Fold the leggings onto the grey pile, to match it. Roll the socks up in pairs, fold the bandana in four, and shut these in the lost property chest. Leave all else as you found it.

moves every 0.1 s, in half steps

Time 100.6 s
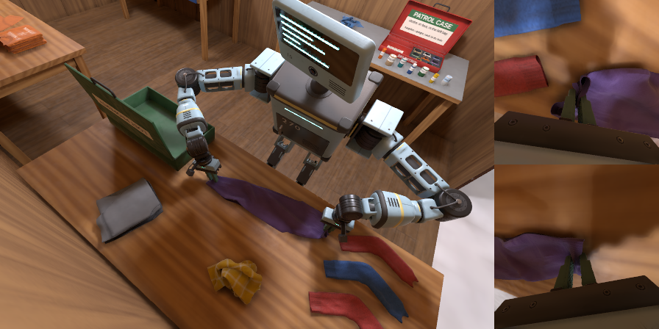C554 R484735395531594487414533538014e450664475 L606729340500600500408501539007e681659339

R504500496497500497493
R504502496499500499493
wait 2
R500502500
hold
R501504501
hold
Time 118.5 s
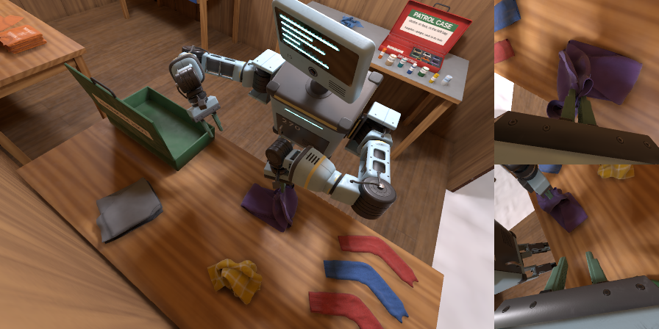C554 R485672412547582467423520439035e452652502 L553702369525596487414528542007e603641332

hold
L501500499500500500500
L501500499
hold
hold
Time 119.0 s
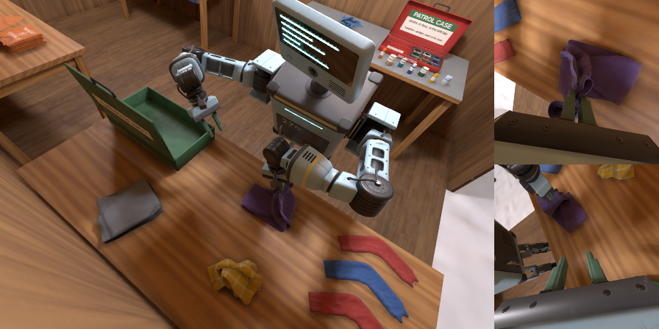C554 R485672412547582467423520439035e452652502 L552702370525596487414529542007e601640333

hold
hold
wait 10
Le500520497
Le503532494
Le498540496
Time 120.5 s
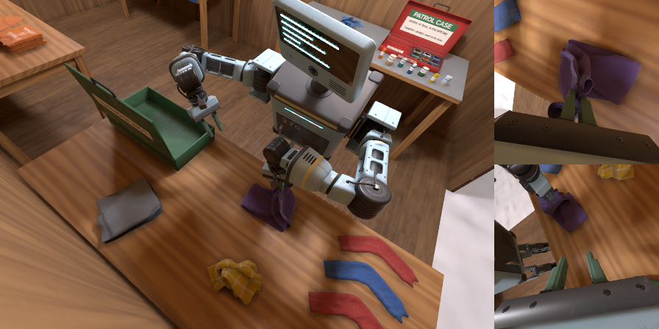C554 R485672412547582467423519439035e452651502 L552702369525596487414528542007e601643333

L488508507498500496500e478512509
L469516518494502492500e451490526
L457518523491502489500e435490538
L457524526494500486500e431508542
L461526524494500486500
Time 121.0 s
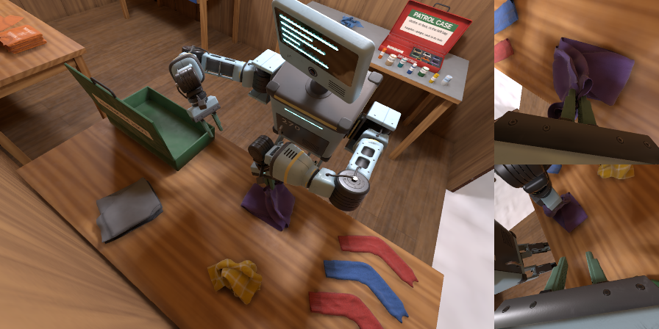C554 R485672412547582467423520439035e452652502 L544707374534592483417538541007e589645339

L464528521493500488500
L467532518493500488500
L469534518492502485500
L472534515492502485500
L478536512493500488500
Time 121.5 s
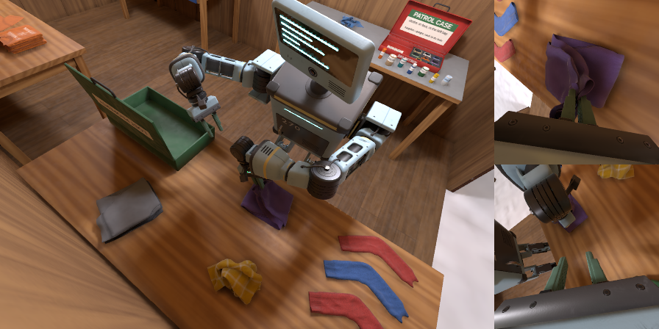C554 R485672412547582467423520439035e452652502 L535715379546586477424552538007e575651351

L482536511493500488500
L486538509494502486500
L489540506494502486500
L493540504493500488500
L497526503493500490500e488530524
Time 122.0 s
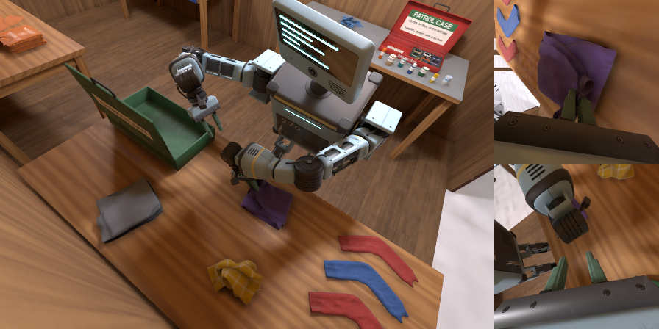C554 R485672412547582467423520439035e452652502 L532726381556578472431563535007e566659361

L500512500
hold
hold
hold
L497502500503500506505
L496504502506500511515e507486487
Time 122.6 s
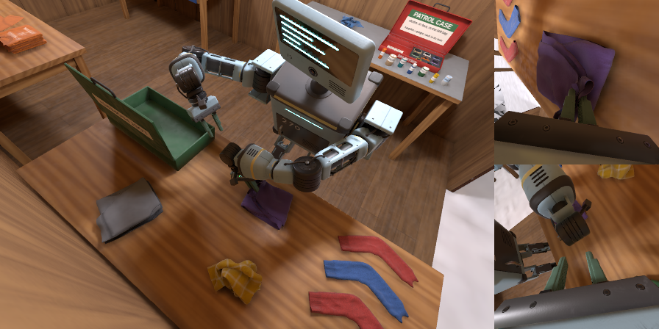C554 R485672412547582467423520439035e452652502 L532727381556578471431563535012e566661362

L494504503507500512500
L492504503507500512504
L485506508509500517500
L479506511511500518504
L474504514512500519500
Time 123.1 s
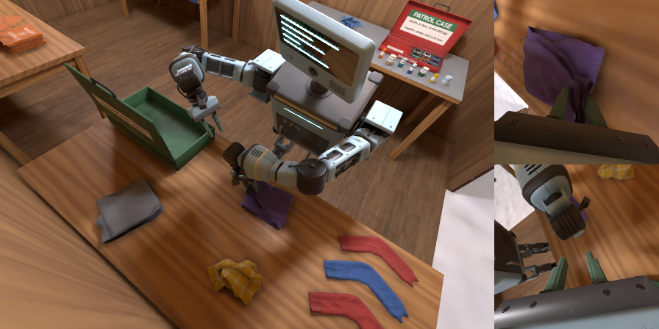C554 R485672412547582467423520439035e452651502 L529728382544587477423550540030e569659358

L469504515511498521500
L472504515509500520500
L476502514508500515500
L478498512507500512500
L479498511507500512500
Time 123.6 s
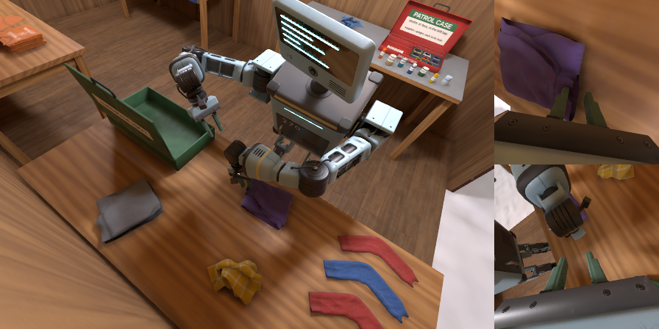C554 R485672412547582467423520439035e452651502 L522728386530594485416534543030e570659357

L480498509508500515500
L483496509508500515500
L488490507507500512500
L490482505506500511500
L492474503506500511500
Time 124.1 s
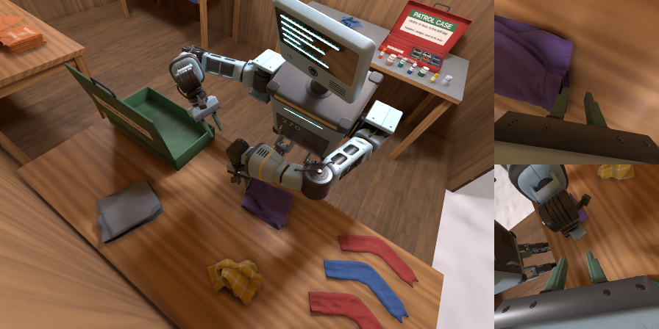C554 R485672412547582467423520439035e452651502 L518727388519598491413521544030e572658354

L493466504506500511500
L494456503506500511500
L497452500506500511505
L517452491506500511500
L537454478505500510509
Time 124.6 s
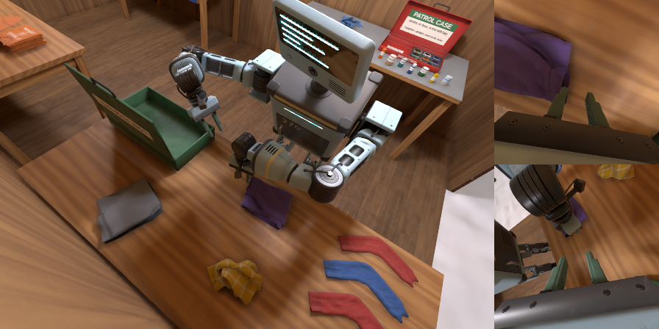C554 R485672412547582467423520439035e452651502 L517716388509600496411509545035e578653348

L549458471505500510500
L549462471506500508505
L547468473507500510500
L547474473507500510505
L549482471505500510500
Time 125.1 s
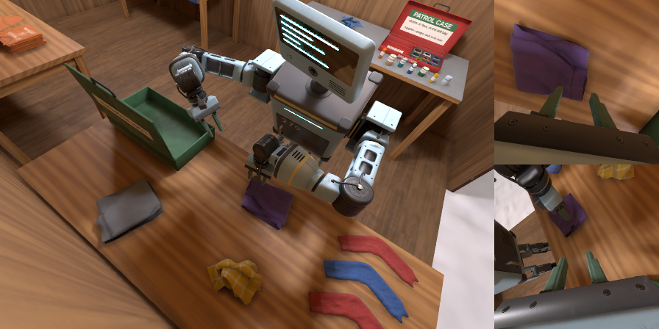C554 R485672412547582467423520439035e452652502 L531705381498600501411497546050e595649335

L549488471505500510504
L549494471506500508500
L550500470504500507504
L550504470504500507500e574504476
L550506470504500507504
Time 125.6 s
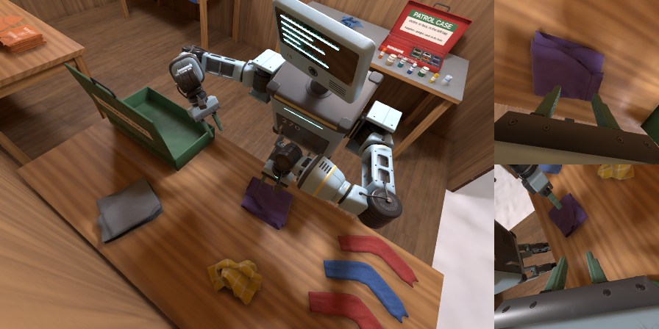C554 R485672412547582467423520439035e452651502 L544704373489599505412488545058e614650327

L550508470504500507500
L550510470504500507504
L548514469506500508500
L550520470506500508504
L550524470503500508500
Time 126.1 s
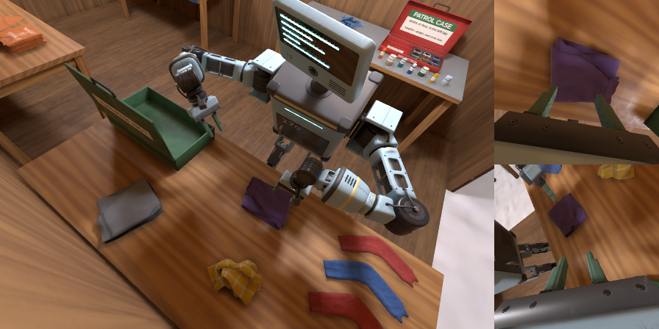C554 R485672412547582467423520439035e452651502 L557707365482598510413479544070e636655325

L547526473503500508500
L528518482
L511508494
hold
hold
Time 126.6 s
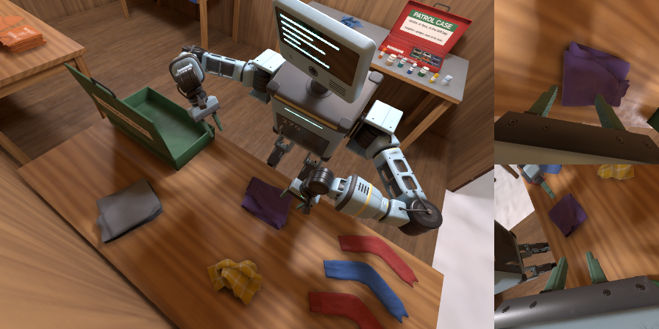C554 R485672412547582467423520439035e452651502 L564711361478597511414475544070e648658326

L494522497500498500500e496504499
L490546493500496500500
L490554493500494500500
L491548495500494500500
L494542497500494500500
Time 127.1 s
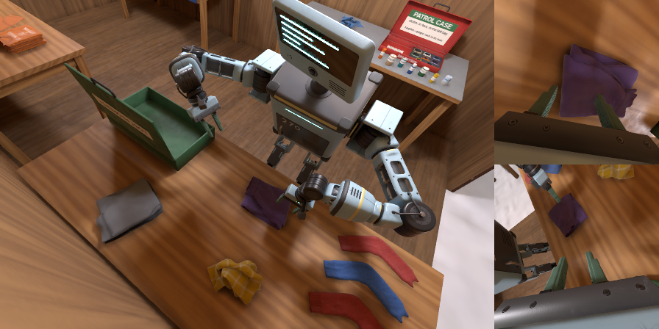C554 R485672412547582467423520439035e452651502 L562721360478597511412475541070e646662326

L496536499500496500500
L497532500
L499528499
L500524500
L500520500
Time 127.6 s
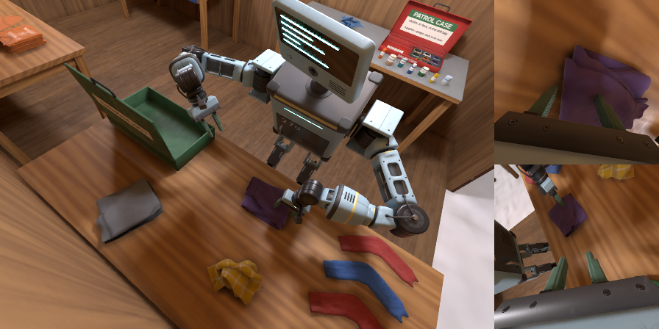C554 R485672412547582467423520439035e452651502 L561729359477597510411475539070e645667326

L500516500
L500512500
L500506500
hold
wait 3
L500502500
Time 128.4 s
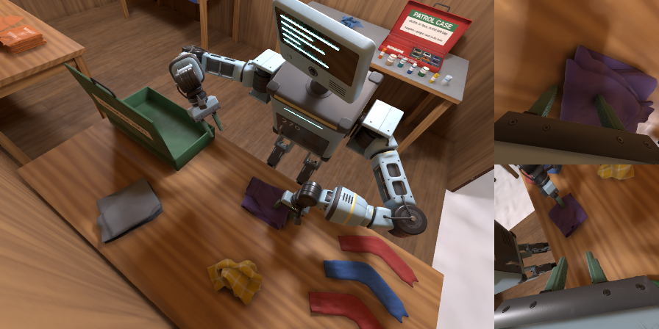C554 R485672412547582467423520439035e452651502 L561732359477597510411475539070e645668327

hold
L500504500
L500504500
L499506501
L499506501
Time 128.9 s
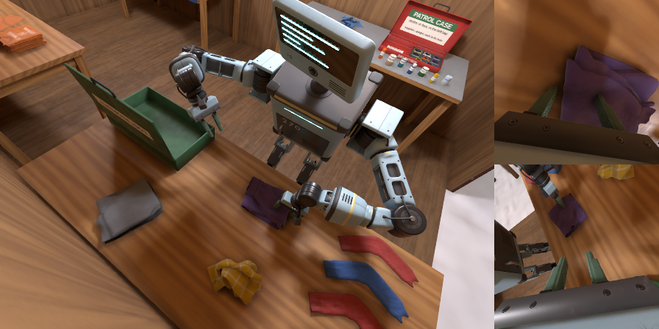C554 R485672412547582467423520439035e452651502 L561733359477597510411475539071e645669327

L499506501
hold
hold
L499504501
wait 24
L499504501501500501496
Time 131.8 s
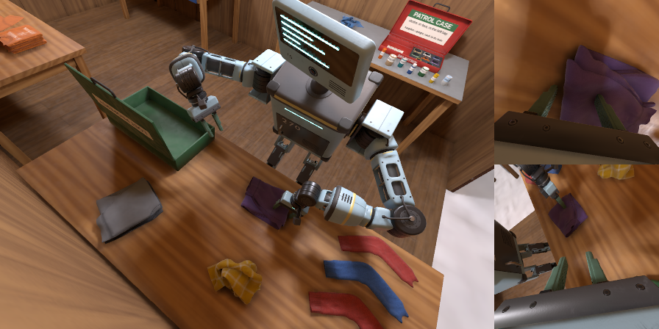C554 R485672412547582467423520439035e452651502 L561733359478597510411476539070e644669327

L499502501503500503500
L496502502503500503496
L494504503502500504500
L496502502502500504495
L494504503503500506500
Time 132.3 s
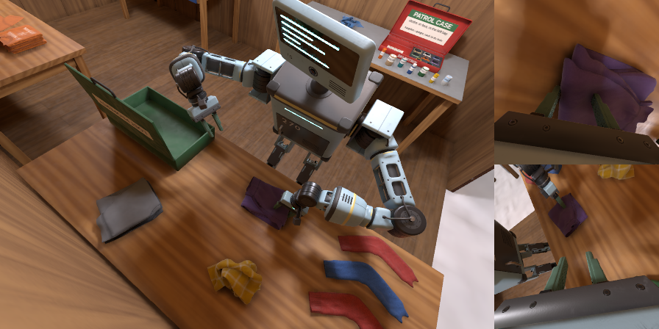C554 R485672412547582467423520439035e452652502 L560733360475596511412473539058e645669327

L494502503503500506496
L493502502503500506500
L493502502503500506495
L493502502503500506500
L494502503503500506496
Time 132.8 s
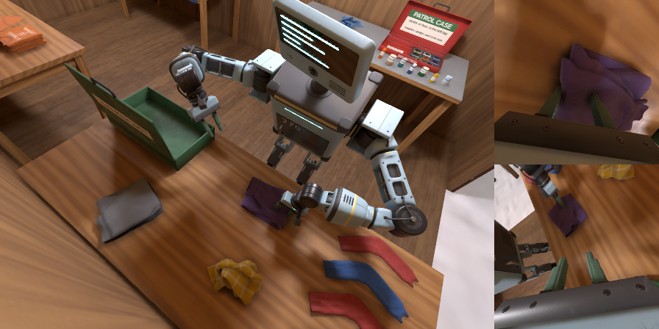C554 R485672412547582467423520439035e452651502 L559733360471595513413468538047e647670327

L493502504502500507500
L494502503502500507495
L494502503504500507500
L496500502506500508495
L493502502505500510500
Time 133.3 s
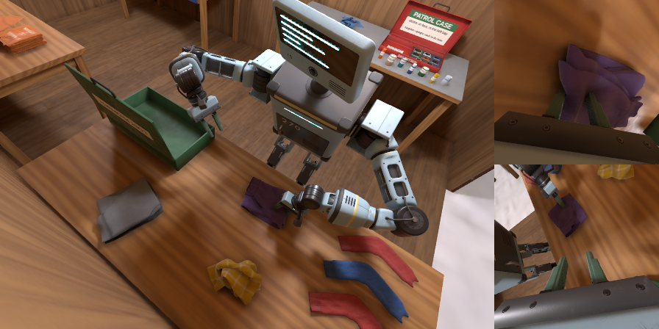C554 R485672412547582467423520439035e452652502 L558732361465592516415462537039e649671328

L494502503503500508496
L494502503505500510500
L494502503506500511495
L494502503506500511500
L493500502505500513495
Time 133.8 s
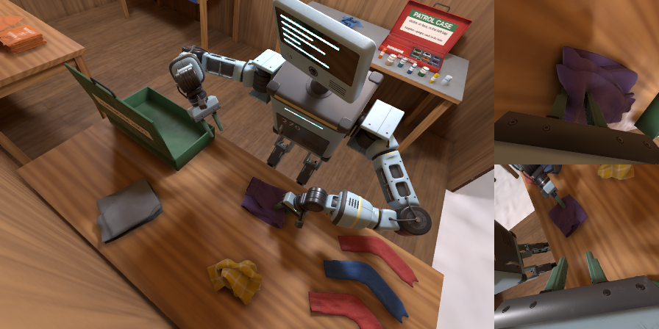C554 R485672412547582467423520439035e452651502 L557732362457588520419453535027e653672329

L493502502508500515500
L494500503508500518495
L494502503509500520500
L494502503509500520490
L496502502506500514490
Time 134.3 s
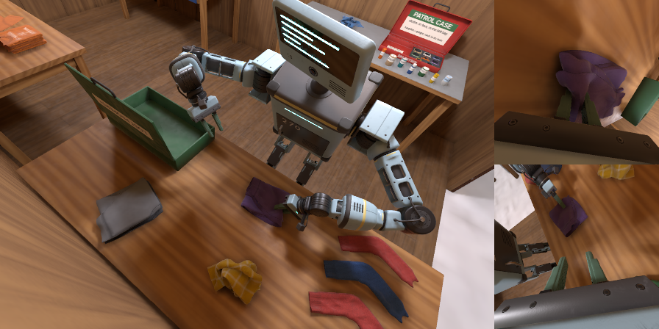C554 R485672412547582467423520439035e452651502 L555732362443578525428438531018e660675331

L499502501503500506491
L499502501501500501491
L500504500500500500492
L500504500500500500493
L500504500500500500493
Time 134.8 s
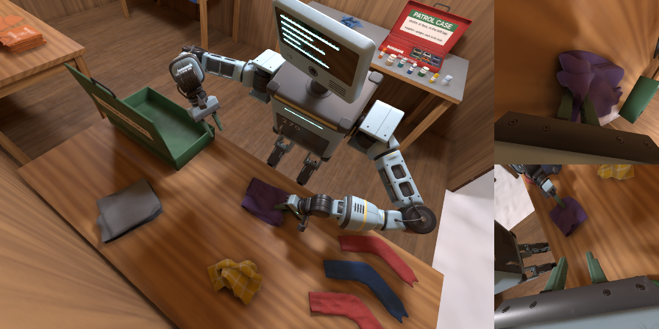C554 R485672412547582467423520439035e452651502 L555732362441577526430436531015e661675332

hold
L500504500500500497500
hold
hold
L493486504498500496500
L486466509498500493500
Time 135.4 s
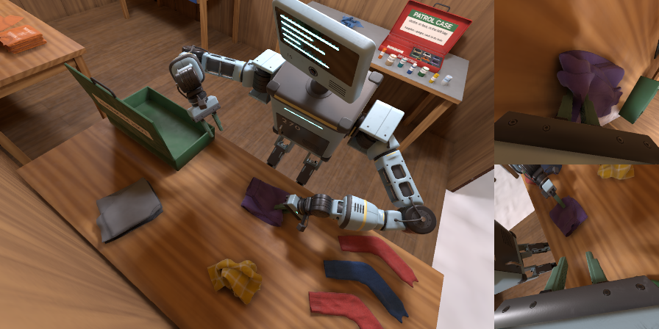C554 R485672412547582467423520439035e452652502 L555731362442577526429437531014e661675332

L482454511497500492500
L483452506496500493500
L485448505497500494500
L486446506498500493500
L487440505495496490500e464464486
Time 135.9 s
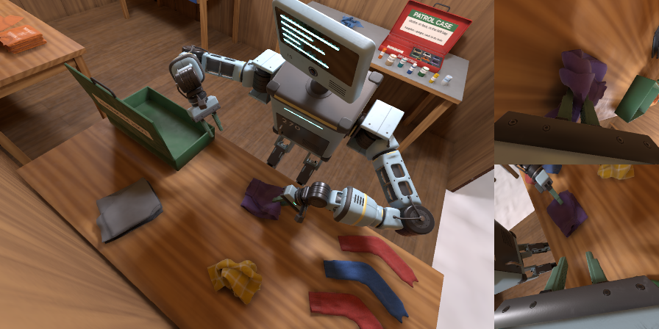C554 R485672412547582467423520439035e452651502 L551718364448582524425443533014e653670328

L487438502495492487500e458456486
L489434500494490486500
L490430499495490485500
L492428500495490485500
L493432499494490486500
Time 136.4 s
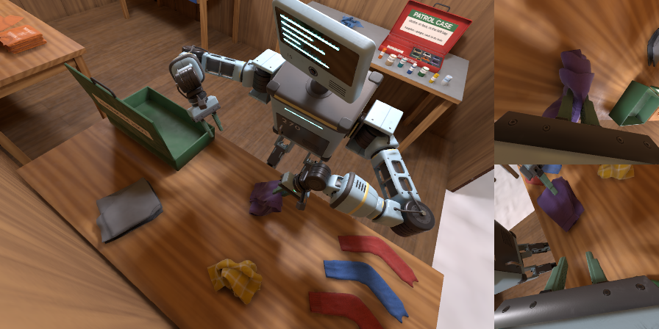C554 R485672412547582467423520439035e452651502 L548700365457589515416454528014e642658325

L493438496494488486500
L494444495495488487500e465452500
L497450492497484492500e480456501
L501456487500480497500
L507458484500476500500
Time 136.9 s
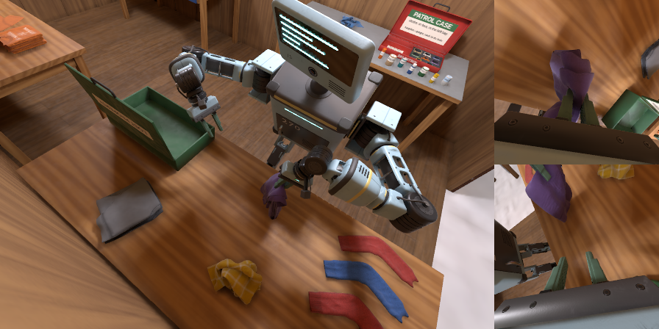C554 R485672412547582467423520439035e452652502 L547685363464593507409463518014e635647325

L511462480500476500500
L513462477500476500500
L516464474501476499500
L519464471500476500500
L522468468500476500500
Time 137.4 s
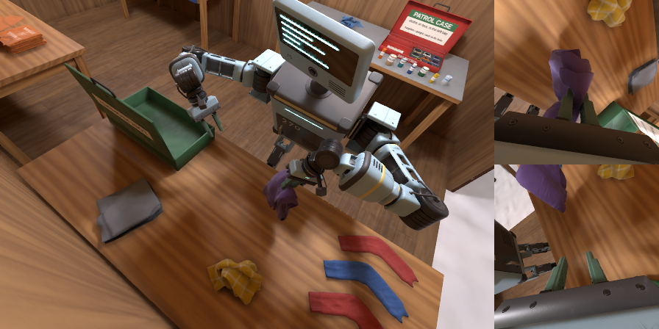C554 R485672412547582467423520439035e452652502 L551676357463593499407463497014e640642326

L523470467500476500500
L523474467500476500500
L524476468500476500500
L524478468500476500500
L524482468500476500500
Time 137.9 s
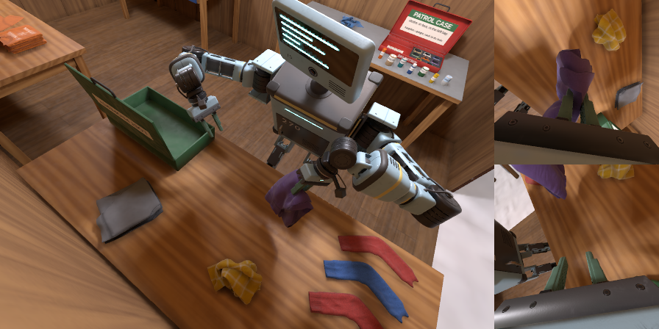C554 R485672412547582467423520439035e452652502 L557669348464593491410463477014e647639327

L522484468500476500500e524486506
L520486470499476501500
L520488470499474501500
L520492470497474503500
L520490470497474503500
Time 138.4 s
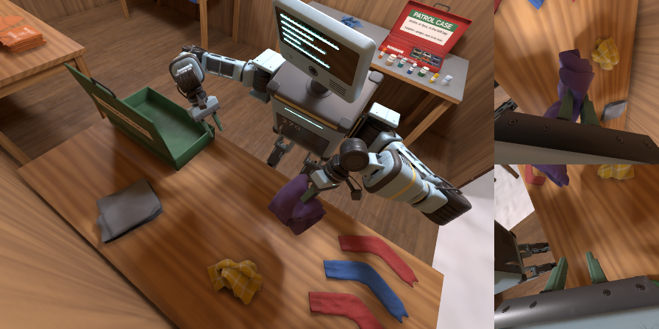C554 R485672412547582467423520439035e452651502 L563665340466592482418461458013e653637328

L520490470497474503500
L522490468497474503500
L522492468497474503500
L522492468497474503500
L522494468497474503500
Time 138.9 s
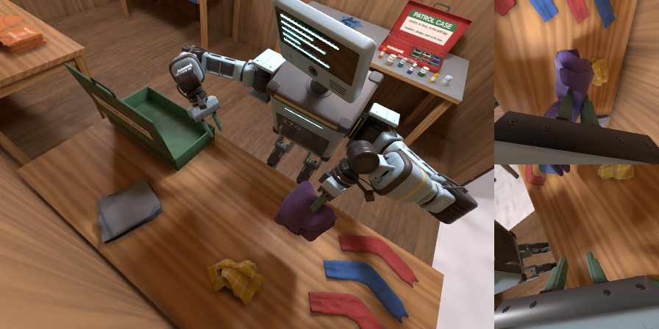C554 R485672412547582467423520439035e452651502 L569663331469591472431458441013e658636329

L523494467497474503500
L523494467497474503500
L523494467496474504500
L526496467496474504500
L524498468497476503500
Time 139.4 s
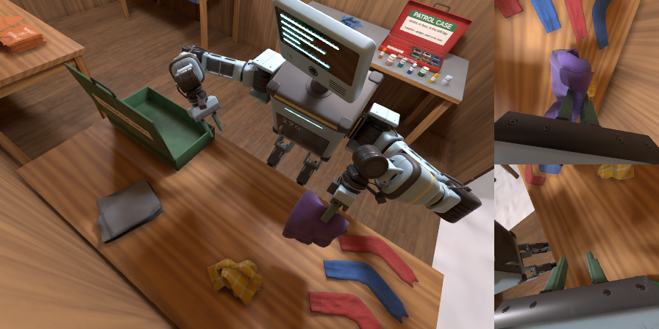C554 R485672412547582467423520439035e452651502 L575662322473589463449454427013e662637331

L515498481499486501500
hold
hold
hold
hold
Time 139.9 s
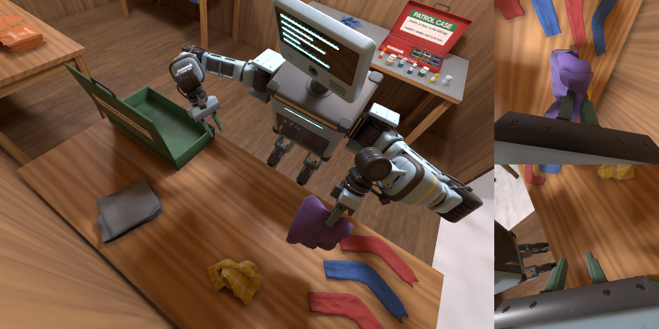C554 R485672412547582467423520439035e452651502 L577662320475589461453454425013e663637331

L500500500
hold
hold
hold
hold
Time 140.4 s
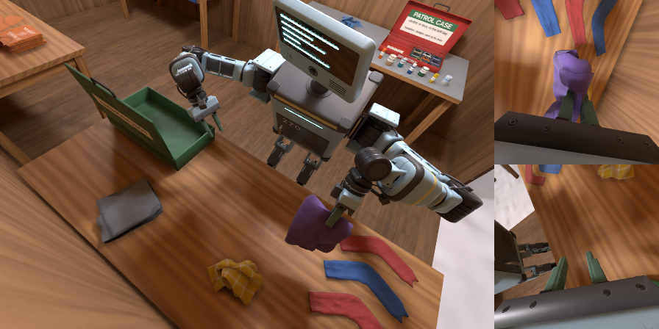C554 R485672412547582467423520439035e452651502 L577662320475589461453454425013e663638331

hold
hold
hold
hold
hold
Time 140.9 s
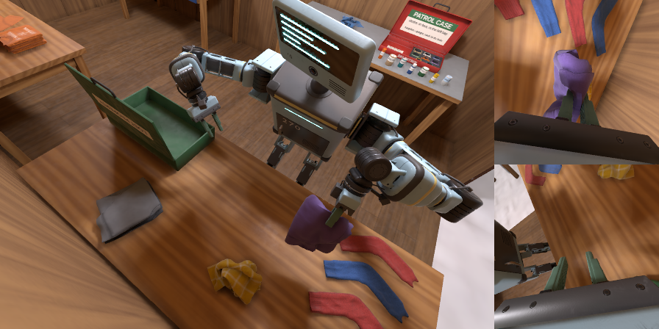C554 R485672412547582467423520439035e452651502 L577662320475589461453454425013e663638331

hold
hold
hold
hold
hold
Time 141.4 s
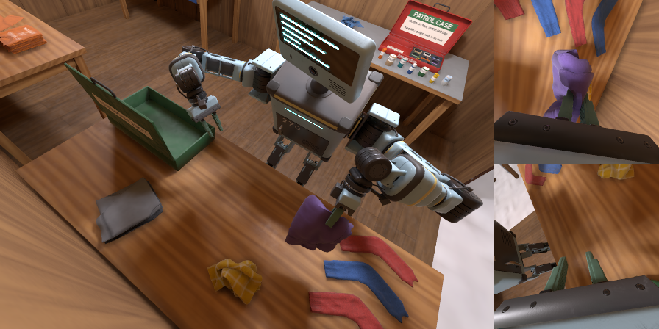C554 R485672412547582467423520439035e452651502 L577662320475589461453454425013e663638331

hold
hold
hold
hold
hold
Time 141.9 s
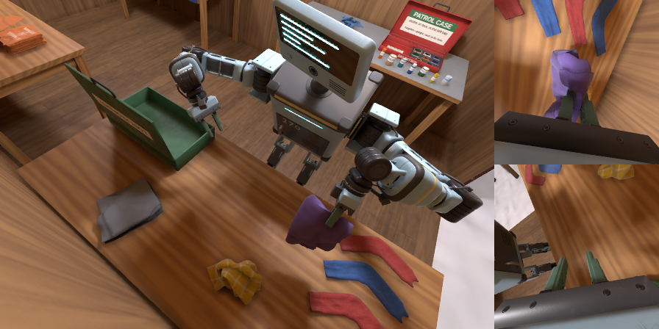C554 R485672412547582467423520439035e452651502 L577662320475589461453454425013e663638331

hold
hold
hold
hold
hold
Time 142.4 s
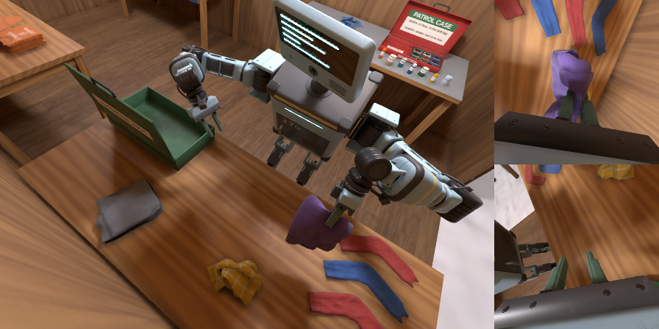C554 R485672412547582467423520439035e452651502 L577662320475589461453454425013e663638331

hold
hold
hold
hold
B500499500
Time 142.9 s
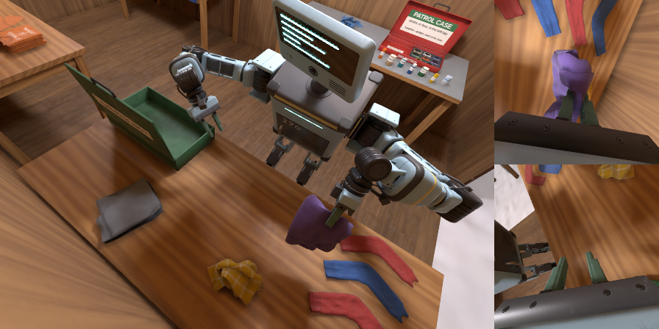C554 R485672412547582467423520439035e452651502 L577662320475589461453454425013e663638331

B502497498
B504493495
B506488491
B508483489
B510479486
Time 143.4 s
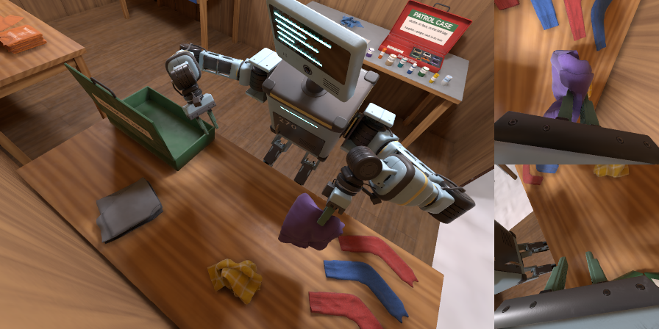C554 R479672415546582466422519441035e447651506 L569662321474589461451454426013e655638330

B511475483
B513472481
B514469479
B516467477
B517465476
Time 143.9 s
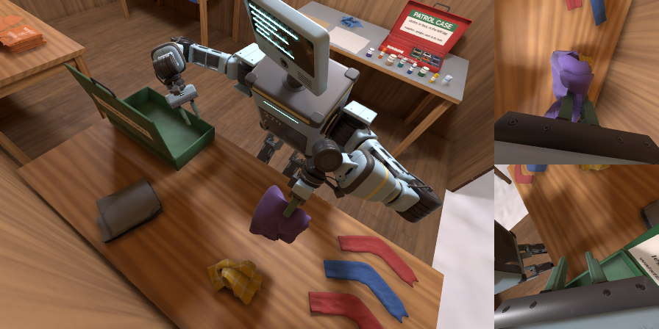C554 R459672427544582463418519447035e435651520 L543662327471589463446454430013e629638329

B517463475
B517461474
B518461474
B518461474
B517462474
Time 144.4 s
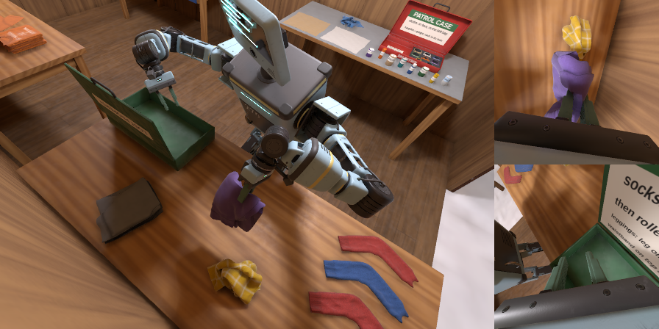C554 R434672444540582459413520455035e419651540 L508662337468589466440454435013e594638331

B517463475
B516465476
B515467477
B514470479
B513473482
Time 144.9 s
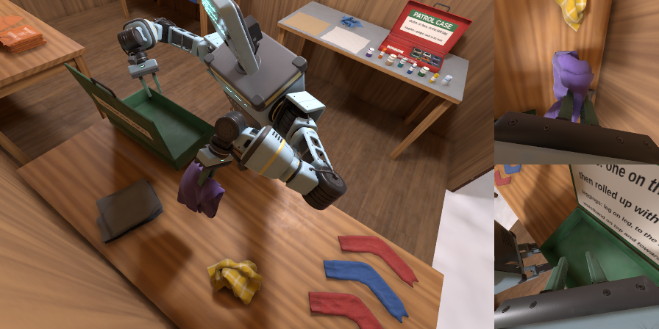C554 R414672463536582455409520463035e407651559 L478662349465589469434454441013e563638336

B512476484
B510479486
B508484489
B506488492
B503493495
